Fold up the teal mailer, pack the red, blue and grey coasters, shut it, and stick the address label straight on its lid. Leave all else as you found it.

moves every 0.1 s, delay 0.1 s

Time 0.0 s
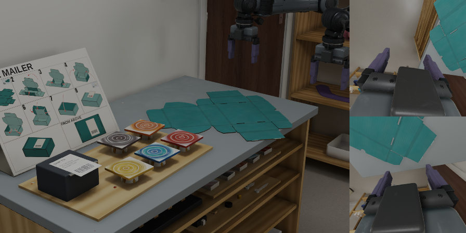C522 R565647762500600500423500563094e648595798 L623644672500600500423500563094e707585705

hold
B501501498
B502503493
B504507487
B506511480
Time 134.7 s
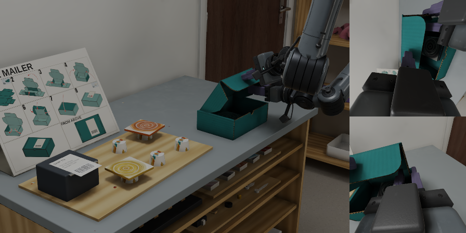C522 R569654697426511566567502574022e673603677 L555638678446548570529588462000e573597557

R530491499502484489500
R520488518503478485486
R514488526503475483500
R510490526503473482482
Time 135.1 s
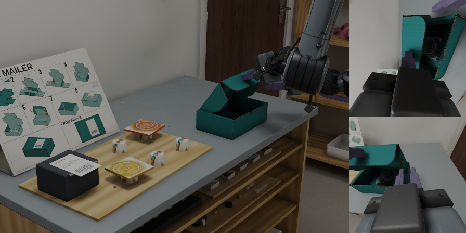C522 R579650699415524547546490588011e691599694 L555638678447548570529588462000e573597557

R503492527503473482500
R493495527503473482500 L500503499
R478500527503473481500 L503506497501500501500
R466505528503474481500 L505509495502500501500
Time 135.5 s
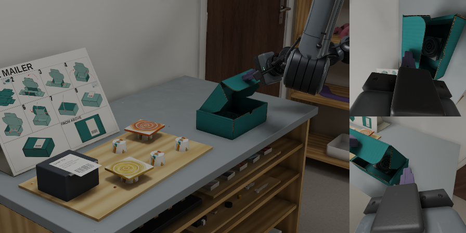C522 R578648711412546513504479598000e700580725 L556639678446548570529588462000e573597557

R460507529503474481500e452475533 L505509494502500501500
R458507529503474480500e437479526 L505509494502500502500
R456508527503474480500e424482516 L505510495502500502500
R456511516502476481500 L505510495502500501500
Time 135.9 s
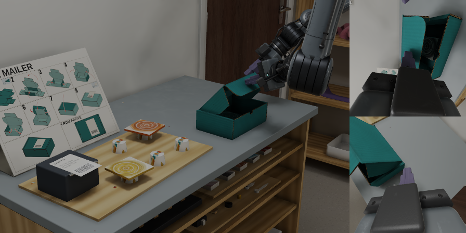C522 R561651723429569484460479589000e681569740 L558642676445544571526590465000e575597556

R457515495502481485500 L505510495503500501500
R460520474502485488500 L505511494503500501500
R464525463502488490500 L505511494502500501500
R467523463501491493500 L503509495501500501500
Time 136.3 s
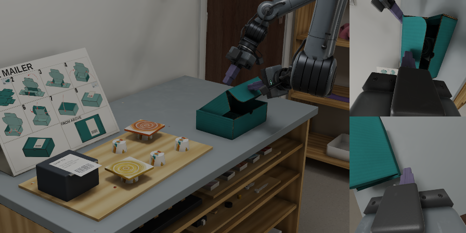C522 R543659718452582469434489574000e646566736 L561646674445540573524592468000e577598555

R475518470501493495500 L501505497
R482515477501495495500e457493461
R484514480501496496500e457492454
R486509485501497498500e467496457 L500501501500500500500
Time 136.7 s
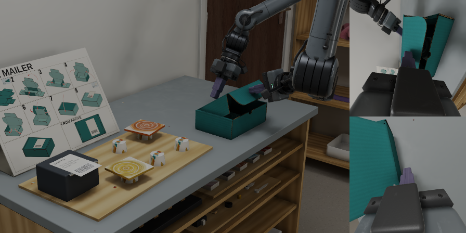C522 R531667704463586464425495566000e617564712 L561648673444539573524592469000e578598555

R493503493501498499500e484498476
Re496499494
L500500501
hold
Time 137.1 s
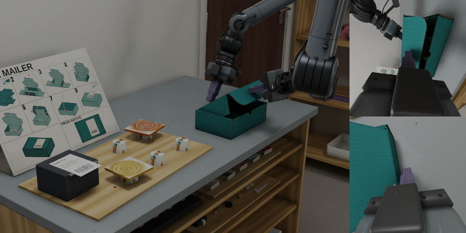C522 R529668703464586465424495564000e613563706 L561648673444539573523592469000e579598555

R500501500
R500501500
R503503497
R505506495
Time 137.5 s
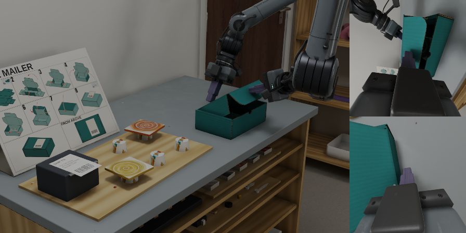C522 R529668702464586465424495564000e612564706 L561648673444539573523592469000e579598555

R507507494 L496501502502499501500
R506506493 L493503505504499503500
L493506505507499506500
R503503498 L494507504510500508500
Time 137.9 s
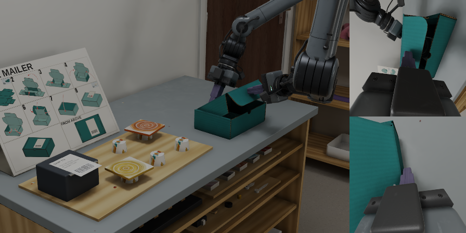C522 R531671700464586465424494565000e615565709 L559648674442534574521594473000e579598556

L495508504512500509500
R503502498 L495508504512500510500
L497510502510500508500
L500511500507500505500
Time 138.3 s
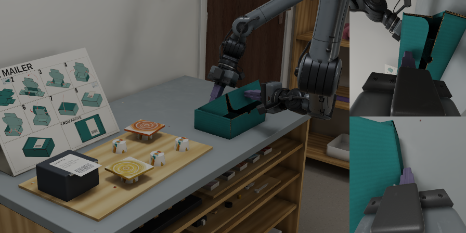C522 R531671700464586465424494564000e616565709 L558652676439511579506599492000e585601564

L501512499
L501514499
L501514499500500500500
L502513499
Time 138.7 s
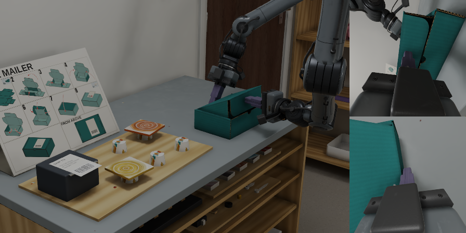C522 R531671700464586465424494564000e616565709 L558657675439507579504600495000e588602567

L502513498
L502513498
L501508499
hold
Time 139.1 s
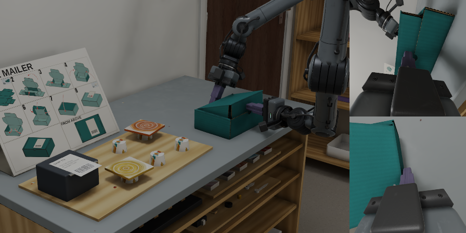C522 R532671700464586465424494564000e616565709 L560662674439507579504600495000e591602570

L500501501
hold
L500499500499500499500
L503491496494500495500
L507481492489500491500
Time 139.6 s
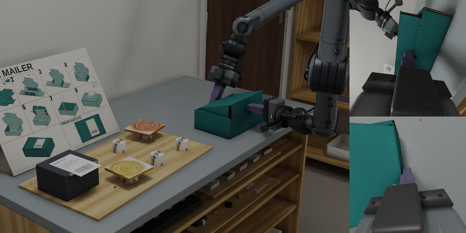C522 R532671700464586465424495564000e616565709 L560662673439509578506600493000e591602570

L507474492485500488500
L503473499483500486500
L492479509482501485500e475493491
L483490516483501486500
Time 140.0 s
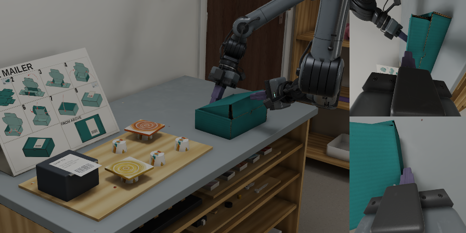C522 R532671700464586465424495564000e616566709 L562651672443539573524592470000e582599555

L480504516486500489500
L485515512489500491500
L493517505493500494500
L499516500
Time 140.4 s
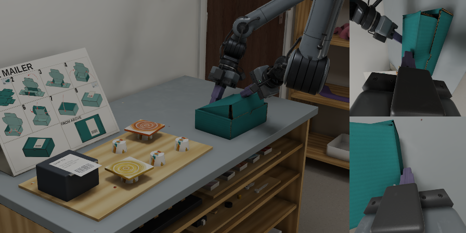C522 R532671700464586465424495564000e616566709 L555653678451560563537580452000e574598559

L503516498
L503516498
L503515499
L502515500
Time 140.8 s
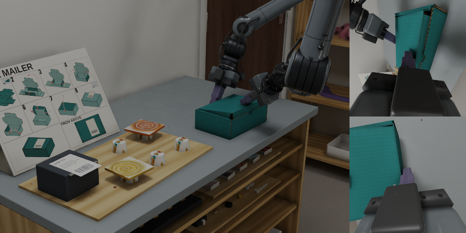C522 R532671700464586465424495564000e616566709 L555661677451561562538579452000e576599561

L502512500
L501507500
L501503500
R500497501 L500499499500500500510
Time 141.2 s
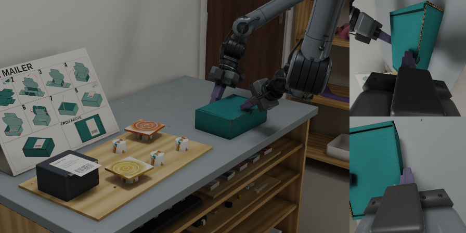C522 R532671700464586465424495564000e616566709 L556664677451561562538579452000e577599562

R497479503 L492483490503499503507
R496459504500500499512 L481467479506497506509
R507453496501500497500 L469470467509495510500
R522457485502500495524 L462481457512493513510
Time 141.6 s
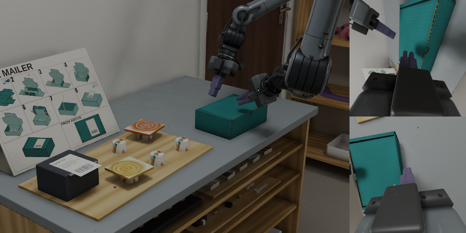C522 R532657700466587465424496565002e622560723 L548654669444552565533586460006e573596553

R532462480502500494500e526492532 L461488451514492514500
R531466480502500494500e521494522 L460489451514492514516
R520480487 L459488452513492515500
R507494495 L459488451513493515506e498493487
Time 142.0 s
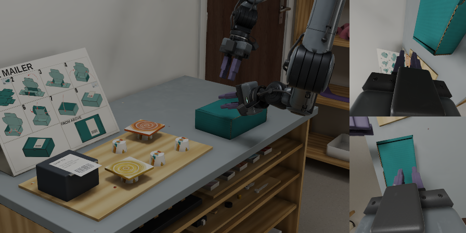C522 R543643693471591469424498565024e630557732 L532650651430529566520596479020e572592544

L461489451514493514500e499496491
L464489454513493513500e503500496
L479493472508495509500
R500500500 L493498491
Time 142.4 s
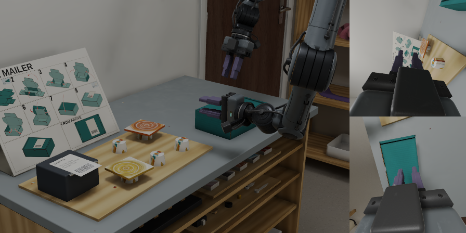C522 R544643692472591468424499565024e631557733 L516645630421500561500600500026e572590539

L499500500
hold
hold
hold
hold
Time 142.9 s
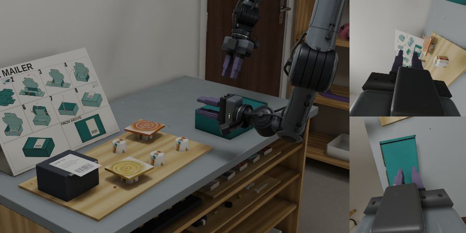C522 R544643692472591468424499565024e631557733 L515645630420500560500600500026e572590539

R500501499
hold
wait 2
B500502500
B500508500
